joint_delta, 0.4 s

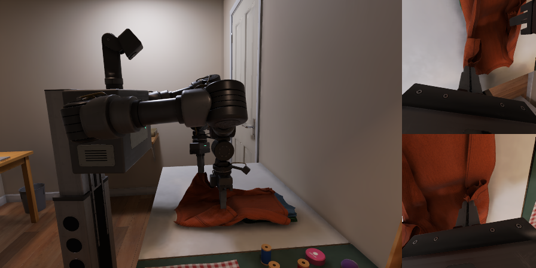R joints 98 10 -113 109 -69 0 -1, 451 -90 64, 0 -3 -100, 15 -99 3, 3. L joints 108 17 -110 135 -58 -4 1, 367 80 137, 2 -20 -98, -41 -90 17, 2. Torso joints 716. Base. Camera 403 -848 468, -3 98 -18, 100 3 -2

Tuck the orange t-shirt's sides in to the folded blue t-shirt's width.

R545573533590502538450497 L500500500500500500500498 B500500500
